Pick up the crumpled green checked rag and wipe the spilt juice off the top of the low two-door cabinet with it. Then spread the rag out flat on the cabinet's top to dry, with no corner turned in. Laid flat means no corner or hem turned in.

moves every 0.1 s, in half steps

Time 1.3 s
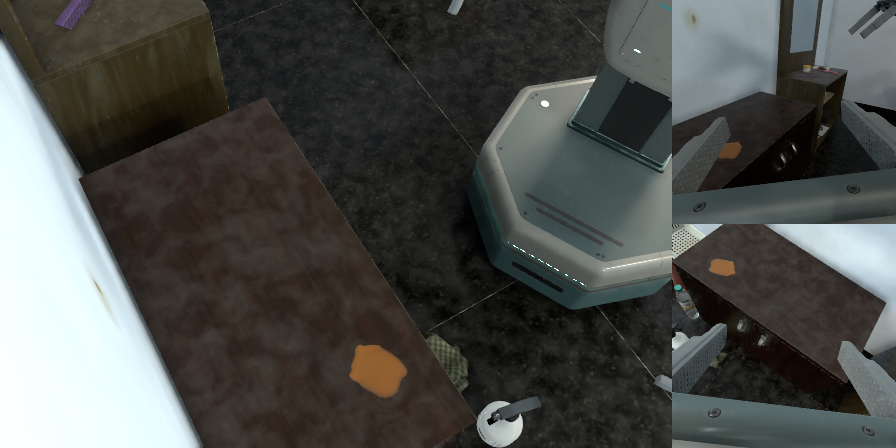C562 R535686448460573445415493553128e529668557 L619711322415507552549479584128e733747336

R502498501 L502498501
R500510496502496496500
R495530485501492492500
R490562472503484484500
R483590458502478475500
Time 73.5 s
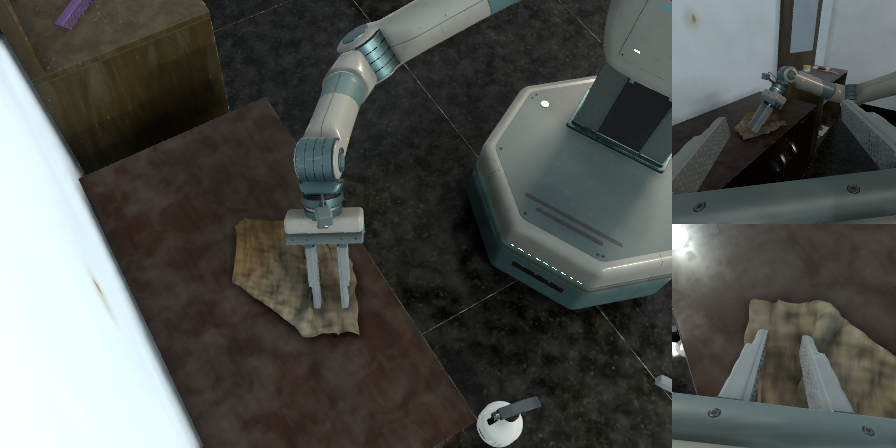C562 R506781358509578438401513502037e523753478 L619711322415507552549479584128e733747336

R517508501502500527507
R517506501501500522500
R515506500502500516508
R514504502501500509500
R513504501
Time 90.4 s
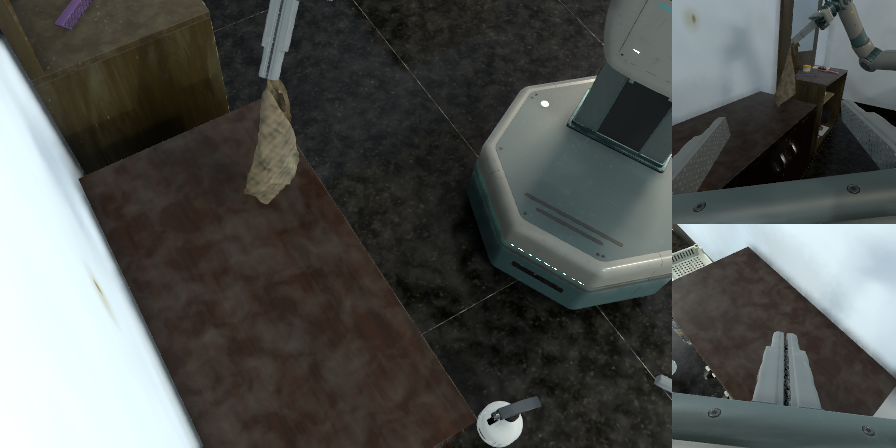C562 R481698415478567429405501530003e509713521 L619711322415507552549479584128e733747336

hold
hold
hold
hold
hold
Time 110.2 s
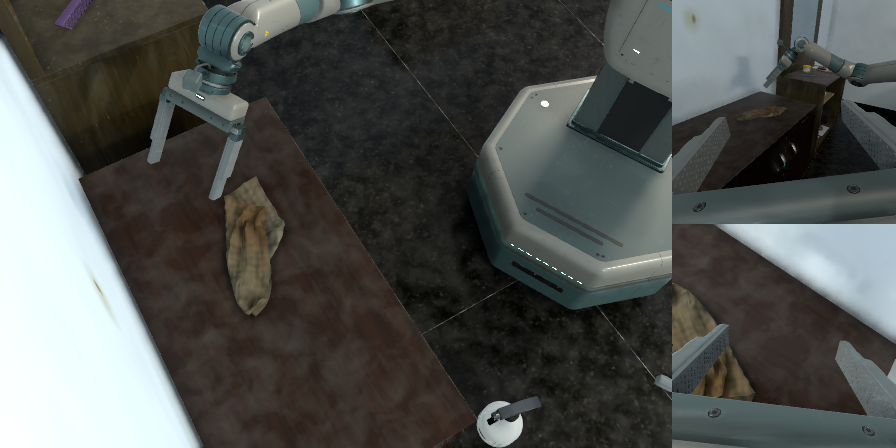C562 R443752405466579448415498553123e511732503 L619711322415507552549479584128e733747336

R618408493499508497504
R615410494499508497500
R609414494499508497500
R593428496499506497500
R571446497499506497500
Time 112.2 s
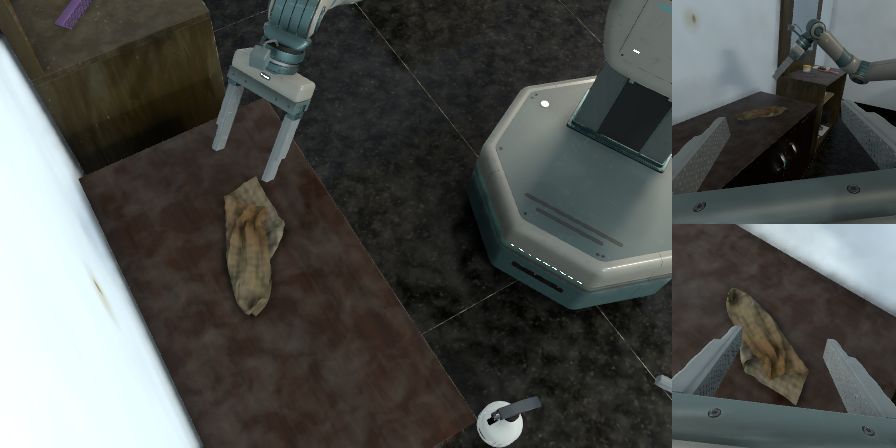C562 R468737403465580450418500557094e510729506 L619711322415507552549479584128e733747336

R503614499510488496500
R504624500510486496495e518546508
R506628500510486496500
R506628500510486496500
R504616500508490497500
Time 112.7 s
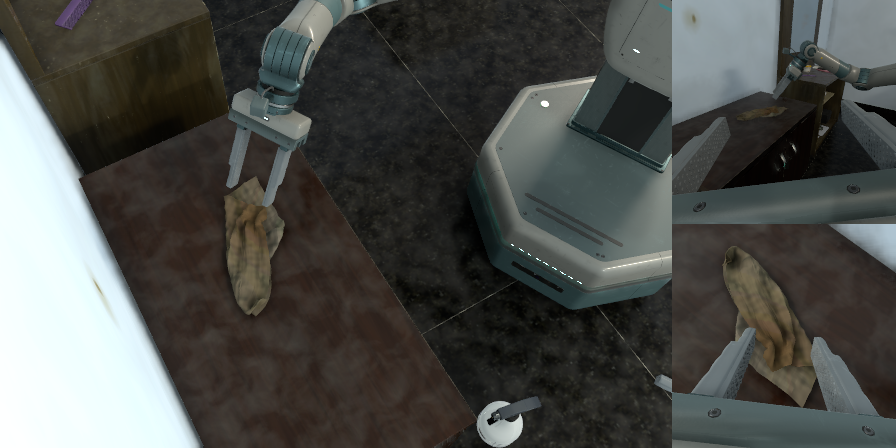C562 R468764402473585454412498548064e514737508 L619711322415507552549479584128e733747336

R502600501505492498500
R504578502
R502560501
R502546501
R502536501
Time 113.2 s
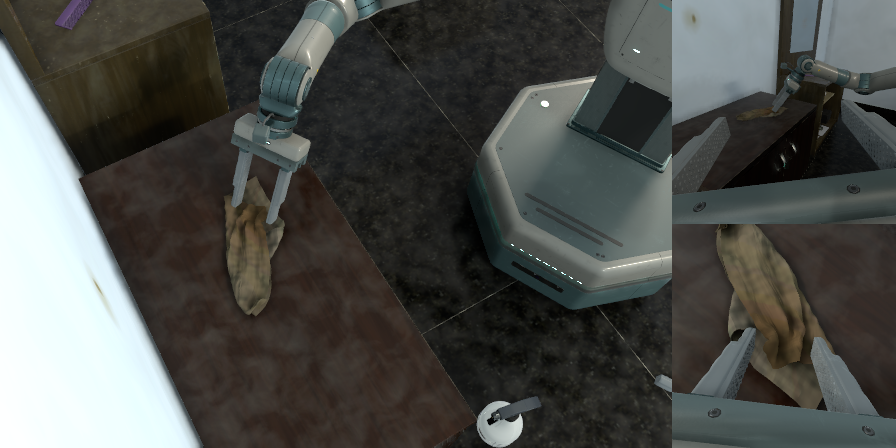C562 R469779402475585454411498546064e516743509 L619711322415507552549479584128e733747336

R502524501
hold
hold
hold
R501498503500500500476
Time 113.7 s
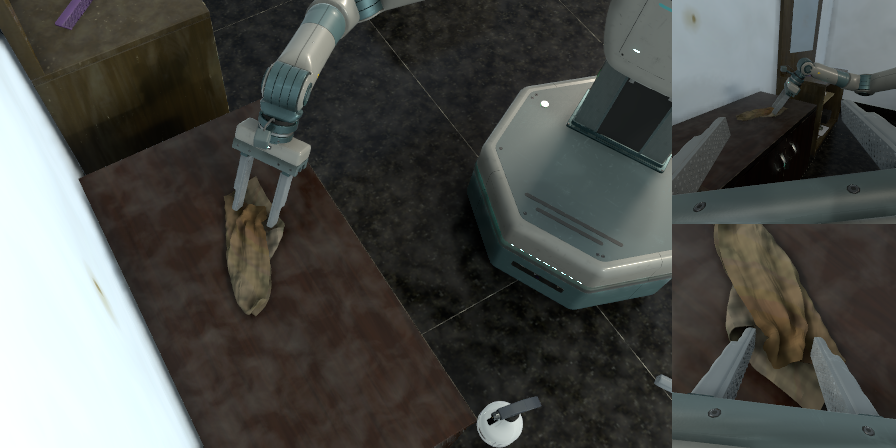C562 R469782402475585454411498546060e517744510 L619711322415507552549479584128e733747336

hold
hold
hold
R500498500500500500490
R500498500500500500490
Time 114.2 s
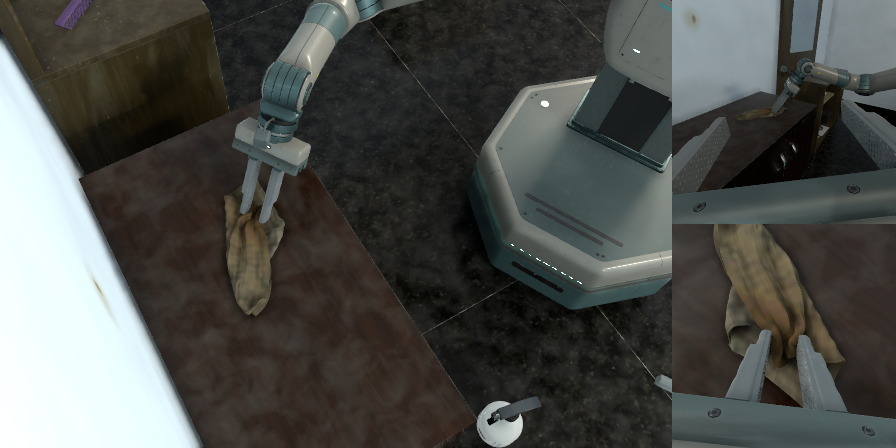C562 R469782402475585455411498546030e517744510 L619711322415507552549479584128e733747336

R500498500500500500490
R502496501500500500490
R502496501500500500497
hold
hold
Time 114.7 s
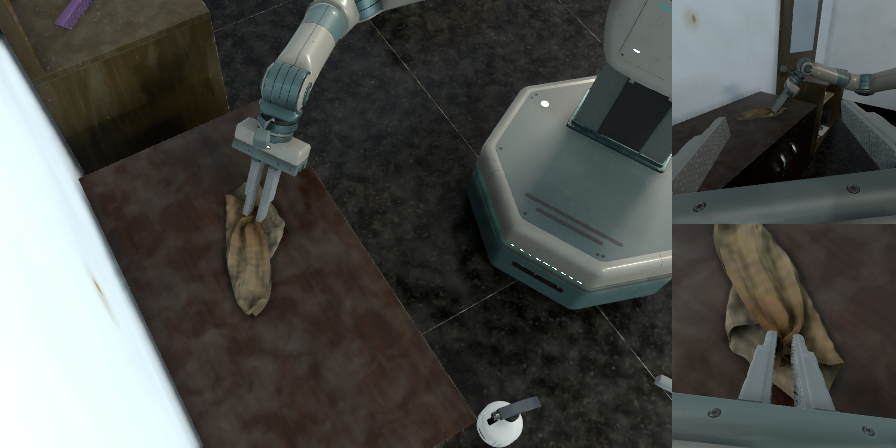C562 R469782402475586455411499546017e517744510 L619711322415507552549479584128e733747336

R502498501500500500491
R502498501500500500491
R502498501500500500495
hold
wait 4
R492482499
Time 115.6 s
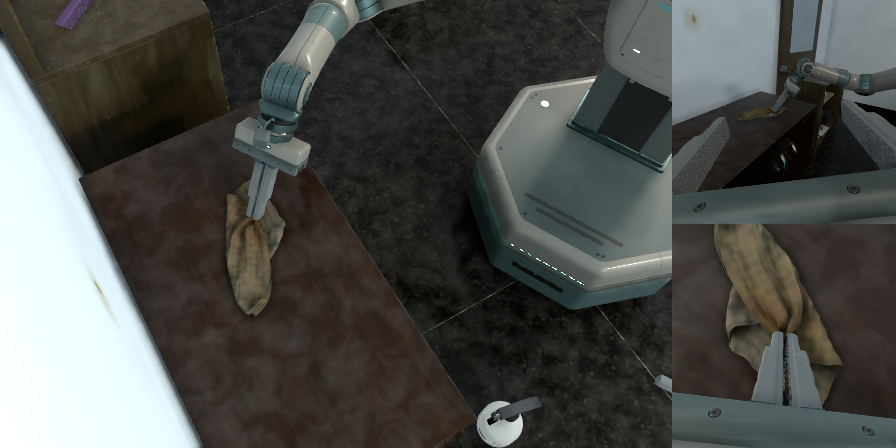C562 R469782402475586455411499546004e517744510 L619711322415507552549479584128e733747336

R481464499
R475450498
R475450498
R483464499
hold
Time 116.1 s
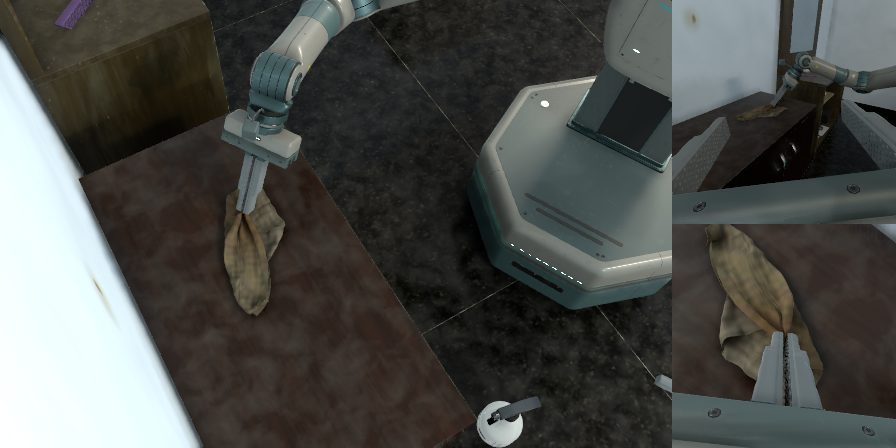C562 R465775402475586455411499546004e515740507 L619711322415507552549479584128e733747336

R496490498
hold
hold
R502498501
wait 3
R484490497497496501500
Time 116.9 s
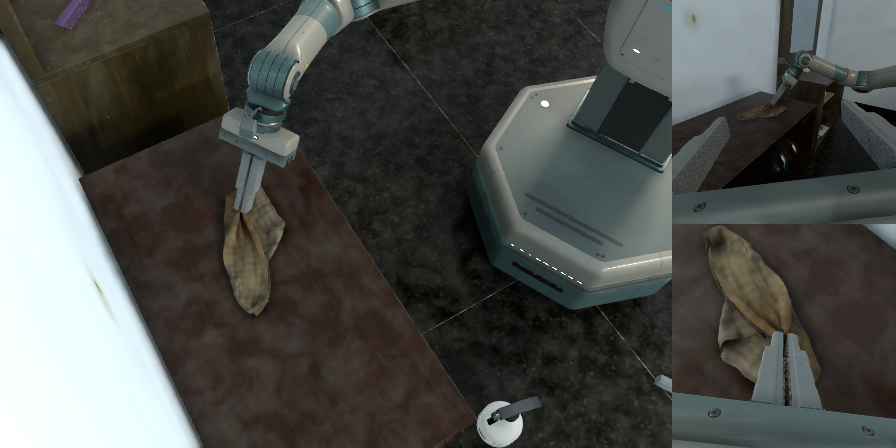C562 R464774402475586455411499546004e515740507 L619711322415507552549479584128e733747336

R466484494495494502500
R444478489492490503500
R430480486490488504500
R423488483488486504500
R421502482487486505500
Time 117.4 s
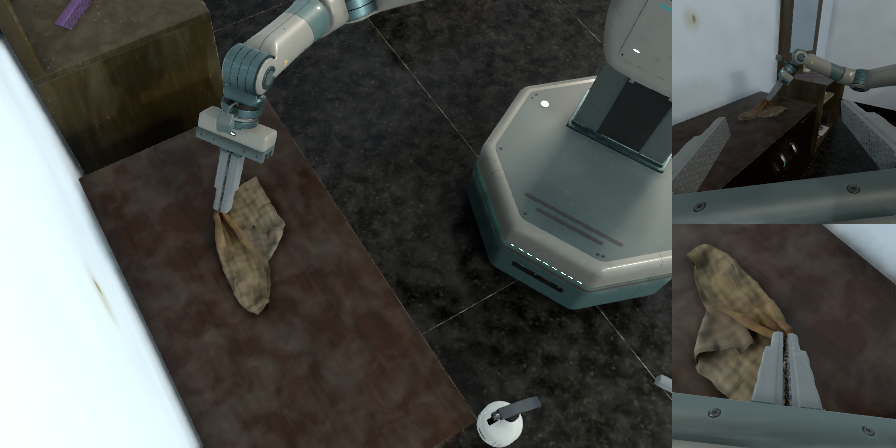C562 R454771400477583449408500540004e513738503 L619711322415507552549479584128e733747336

R423516481487486505500
R427526482489488506500
R434532486490490504500
R443536487491492505500
R454536490494494504500
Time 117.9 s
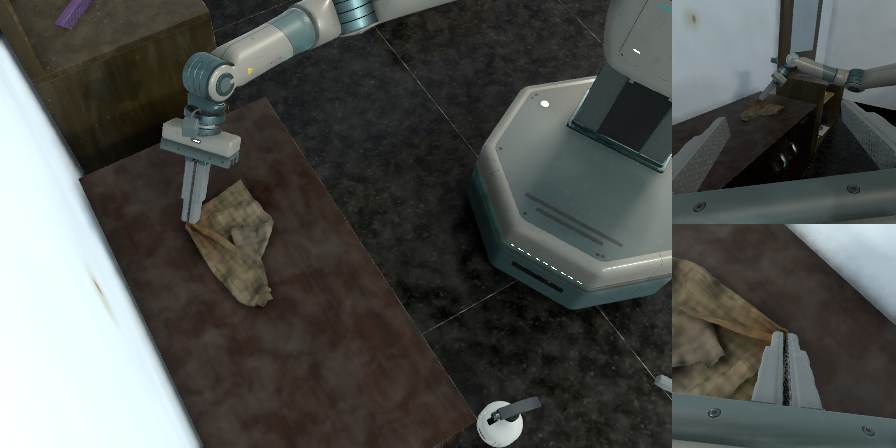C562 R440776396480579441405500532004e513738494 L619711322415507552549479584128e733747336

R463532491495496502500
R476522494
hold
hold
hold
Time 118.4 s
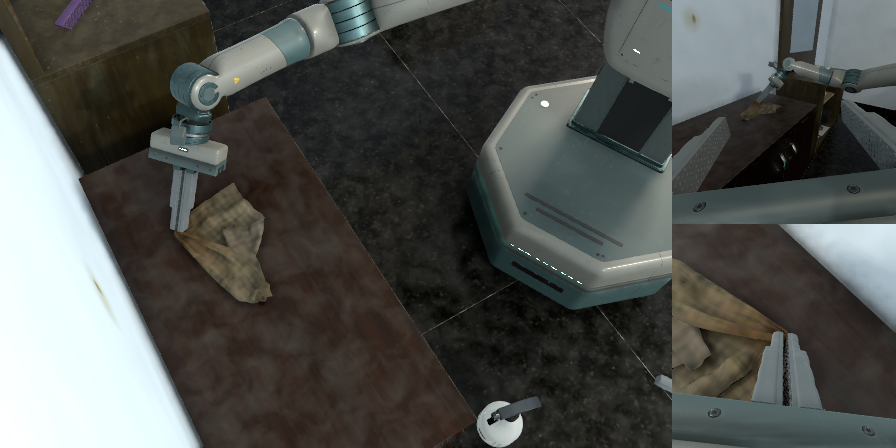C562 R434781395481577439405500530004e513738489 L619711322415507552549479584128e733747336

hold
R494498504500500500516
R484498506500500500526
R476496505499502502500
R472496504499506502500
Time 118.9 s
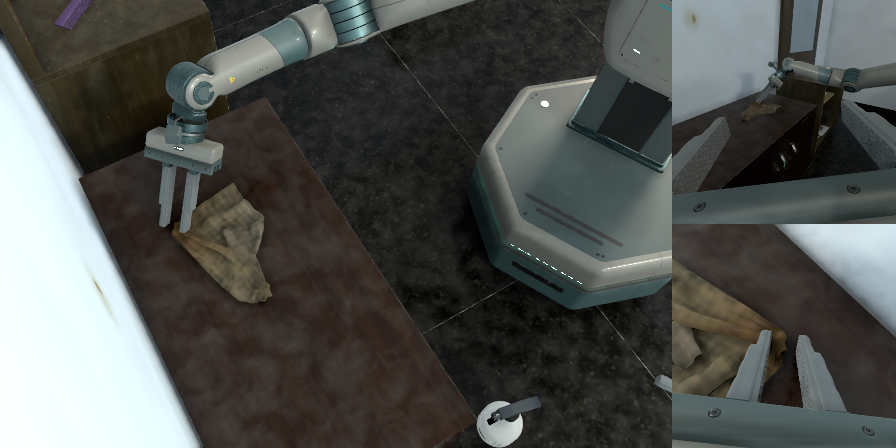C562 R432781395481577439405500530030e513737488 L619711322415507552549479584128e733747336

R471496501499512502500
R471496501499516502500
R474496500499518502500
R475494498497518501500
R475488498497516501500
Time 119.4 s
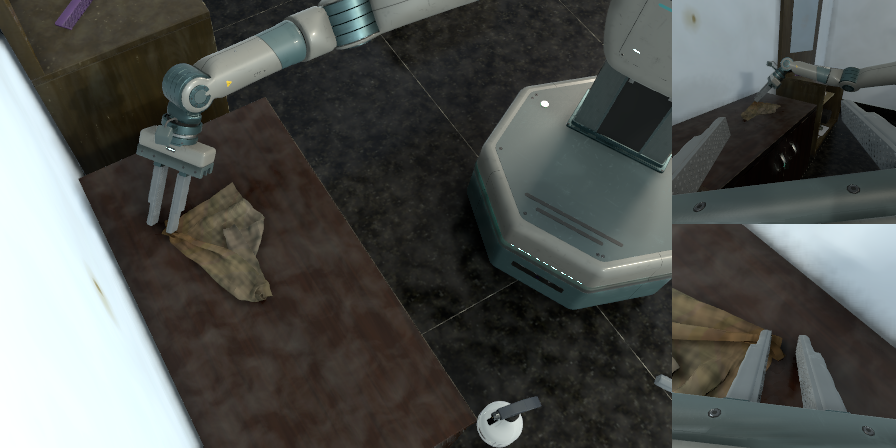C562 R426781395474576440409500541030e513736485 L619711322415507552549479584128e733747336

R479476498497516501500
R487452501
R499430502500508500516e493482501
R526412505502506501500e491488520
R553408507503506499535
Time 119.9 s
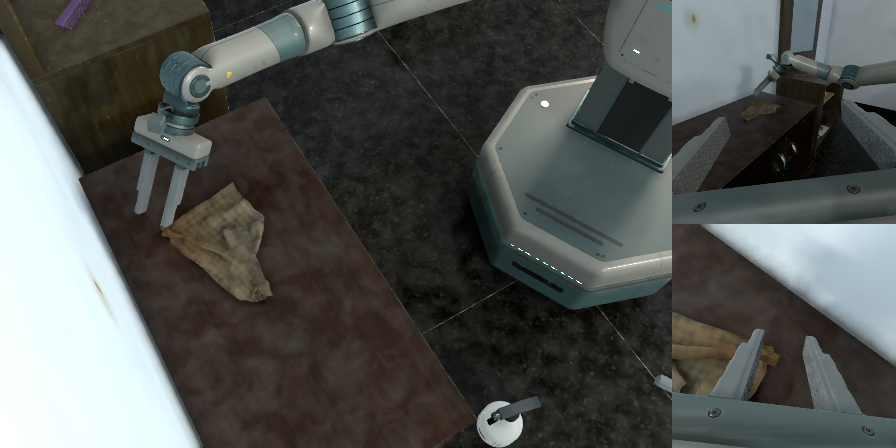C562 R425770395469576442412500547060e512734486 L619711322415507552549479584128e733747336

R580408512503506499500
R593410515503508499520
R604412515503508497500
R609414515503510497519
R609412515503510497500
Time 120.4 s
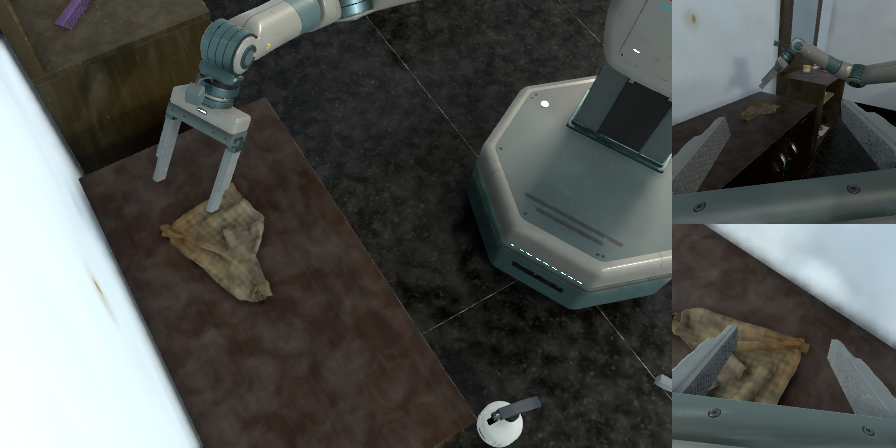C562 R444753398466577446415499552104e511733499 L619711322415507552549479584128e733747336

R609414515503510497517
R605416514502508496500
R599420513502508496507
R582434513502506496500
R563448509
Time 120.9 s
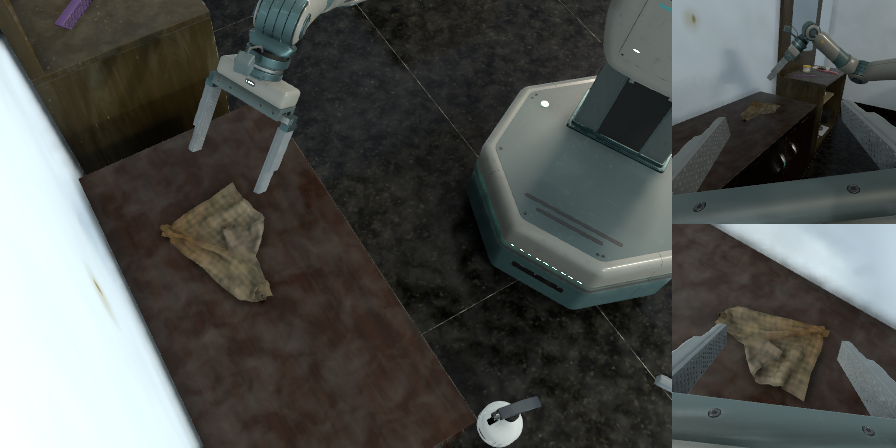C562 R463737400464578449418500558128e510729504 L619711322415507552549479584128e733747336

R538470507
R521484502501500498500
hold
hold
R502498501
hold
